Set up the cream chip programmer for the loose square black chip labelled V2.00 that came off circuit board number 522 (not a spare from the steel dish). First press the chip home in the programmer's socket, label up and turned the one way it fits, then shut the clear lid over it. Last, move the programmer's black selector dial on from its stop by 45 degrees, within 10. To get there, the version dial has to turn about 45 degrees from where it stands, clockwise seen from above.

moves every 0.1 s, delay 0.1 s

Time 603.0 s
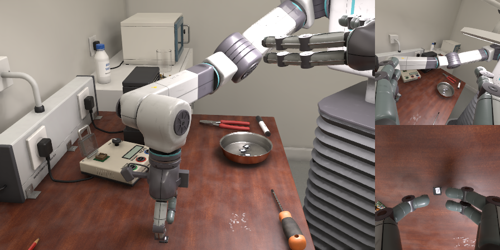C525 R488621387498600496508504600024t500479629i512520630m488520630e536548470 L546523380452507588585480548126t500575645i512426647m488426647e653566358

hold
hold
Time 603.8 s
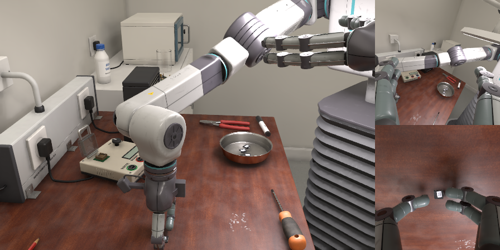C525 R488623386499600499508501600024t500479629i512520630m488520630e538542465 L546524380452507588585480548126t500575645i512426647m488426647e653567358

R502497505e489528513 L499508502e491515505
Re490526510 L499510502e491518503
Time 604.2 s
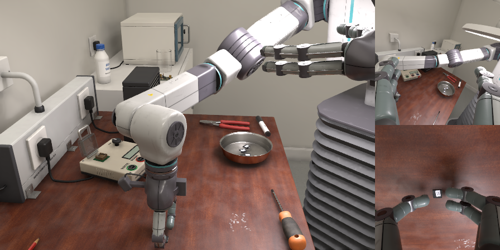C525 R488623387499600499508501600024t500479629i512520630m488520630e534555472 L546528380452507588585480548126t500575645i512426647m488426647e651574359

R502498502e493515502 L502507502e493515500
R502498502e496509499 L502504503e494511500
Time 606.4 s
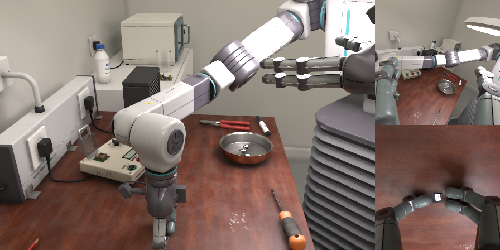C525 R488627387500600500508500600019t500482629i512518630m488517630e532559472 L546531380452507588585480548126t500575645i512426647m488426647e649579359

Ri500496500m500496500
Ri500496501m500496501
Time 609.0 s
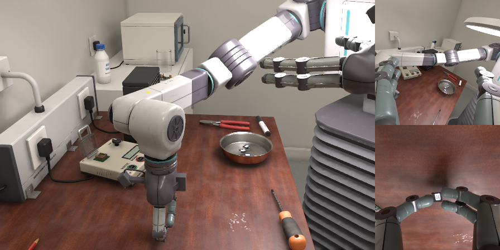C525 R488619387500600500508500600011t500485629i512513630m488513630e529557473 L546531380452507588585480548126t500575645i512426647m488426647e650579359

hold
hold
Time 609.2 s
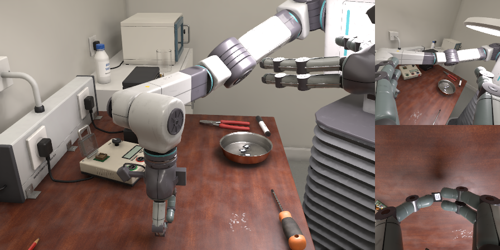C525 R488617387500600500508500600011t500485629i512513630m488513631e529557473 L546531380452507588585480548126t500575645i512426647m488426647e650579359

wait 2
R501498503
R502498503
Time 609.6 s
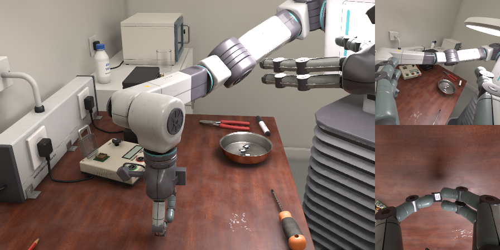C525 R488617387500600500508500600011t500485629i512513630m488513631e529557474 L546531380452507588585480548126t500575645i512426647m488426647e650579359

hold
hold
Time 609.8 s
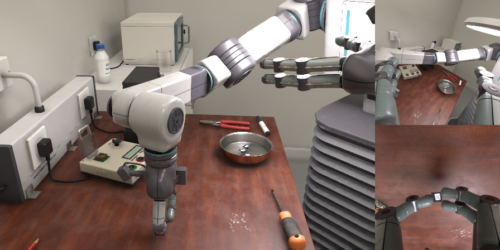C525 R489617387500600500508500600011t500485629i512513630m488513631e529558474 L546531380452507588585480548126t500575645i512426647m488426647e650579359

hold
R498495506500501500500
R494490512500502500500
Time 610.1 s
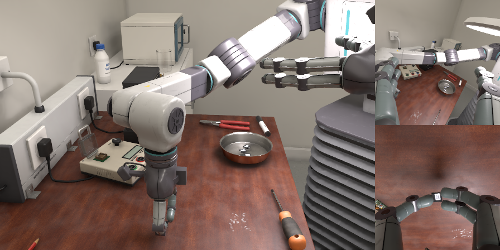C525 R488617388500600500508500600011t500485629i512513630m488513631e529558474 L546531380452507588585480548126t500575645i512426647m488426647e650579359

R489483521500503500500
R484478528500504500500
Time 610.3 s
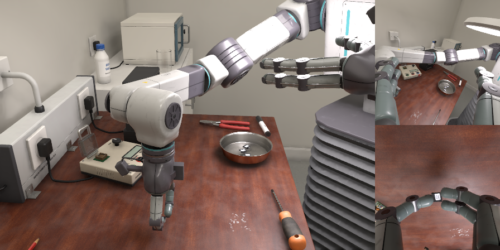C525 R485613393500600500511500599011t500485629i512513630m488513631e526558478 L546531380452507588585480548126t500575645i512426647m488426647e650579359

R478476535500505500500
R474476541500506499500
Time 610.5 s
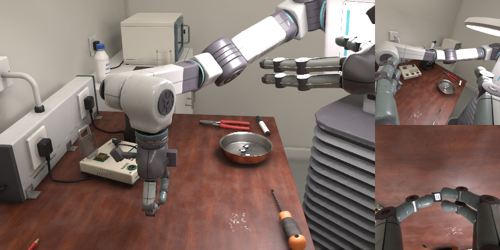C525 R480608400500600500515500599011t500485629i512513630m488513631e523559484 L546531380452507588585480548126t500575645i512426647m488426647e650579359

R471480546500507499500
R470486548500508500500e487502530
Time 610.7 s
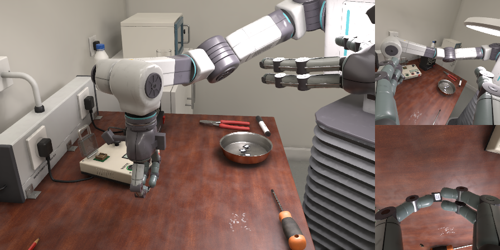C525 R474605410500600500520500598011t500485629i512513630m488513631e519558491 L546531380452507588585480548126t500575645i512426647m488426647e650579359

R468490550500508500500e489503530
R468492551500507500500e491501529
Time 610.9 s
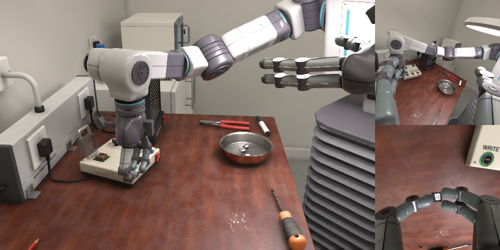C525 R468603417500600500524500597011t500485629i512513630m488513631e516560498 L546531380452507588585480548126t500575645i512426647m488426647e649579359

R469492550501507500500 L501498501
R470494548501507500500
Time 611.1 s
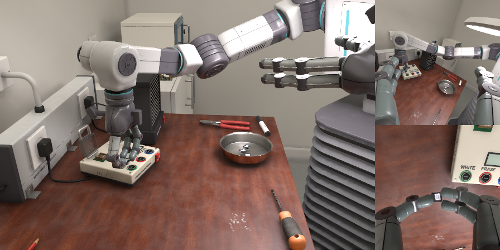C525 R462602428500600500529500596011t500485629i512513630m488513631e515559505 L546531380452507588585480548126t500575645i512426647m488426647e650579359

R471497547500506500500
R473500543500505500500
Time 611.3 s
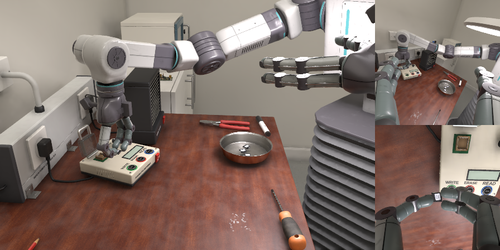C525 R454602440500600500534500594011t500485629i512513630m488513631e513559511 L546531380452507588585480548126t500575645i512426647m488426647e650579359

R476501539500504500500
R480501533500504500500
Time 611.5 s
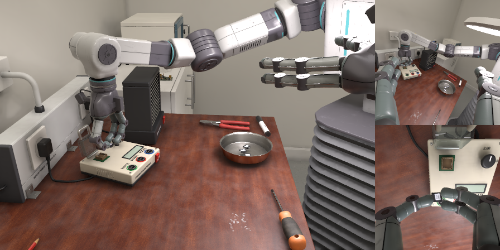C525 R448602447500600500537500593011t500485629i512513630m488513631e512558515 L546531380452507588585480548126t500575645i512426647m488426647e650579359

R485500525
R491500516501502501500
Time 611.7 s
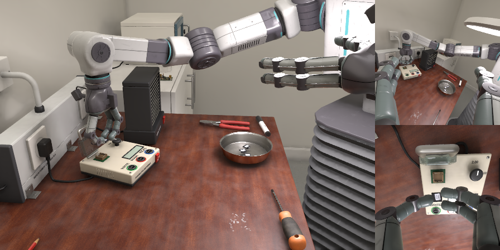C525 R445603452501600500539500592011t500485629i512513630m488513631e512557518 L546531380452507588585480548126t500575645i512426647m488426647e650579359

R497499507
hold
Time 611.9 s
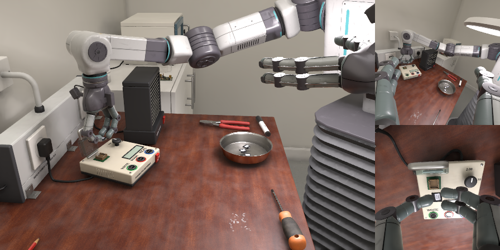C525 R445603453500600501539500592011t500485629i512513630m488513631e512557519 L546531380452507588585480548126t500575645i512426647m488426647e650579359

R501498500500500500500
hold
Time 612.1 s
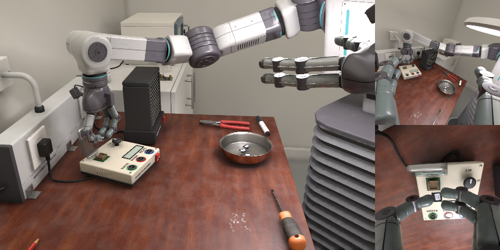C525 R445603453500600501539499592011t500485629i512513630m488513631e512557519 L546531380452507588585480548126t500575645i512426647m488426647e650579359

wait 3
R502498499
hold
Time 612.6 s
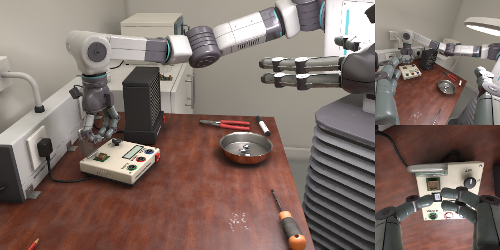C525 R445603453500600501539499592011t500485629i512513630m488513631e512557519 L546531380452507588585480548126t500575645i512426647m488426647e650579359

R502498499
hold
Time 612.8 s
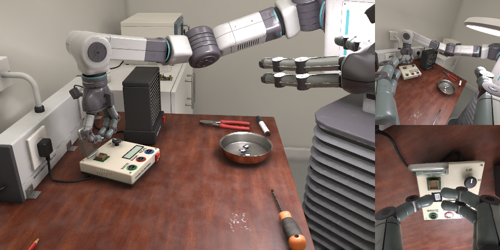C525 R445603452500600501539499592011t500485629i512513630m488513631e512557518 L546531380452507588585480548126t500575645i512426647m488426647e650579359

hold
Rm500495497
R501502500
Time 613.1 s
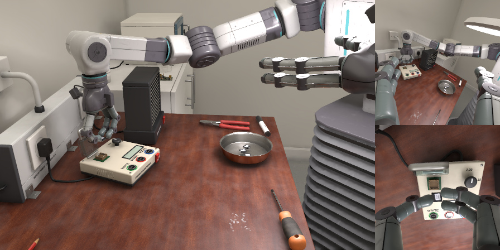C525 R445603452500600501539499592011t500485629i512513630m488513630e512557518 L546531380452507588585480548126t500575645i512426647m488426647e650579359

R499510498
R499517497
